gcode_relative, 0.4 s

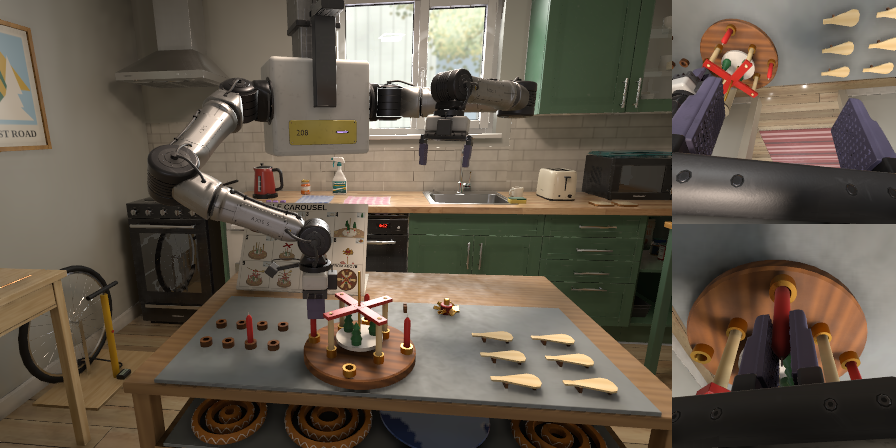R 434 -134 965, 0 0 -100, -95 31 0, 13. L 406 204 1287, 5 -10 -99, 70 71 -3, 90. Base. Camera 1216 -350 1360, -92 31 -23, 33 95 -1

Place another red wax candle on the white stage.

T1 G91 G1 X0.1 Y0.9 Z-8.7 A0.0 B0.0 C0.0 S7.0
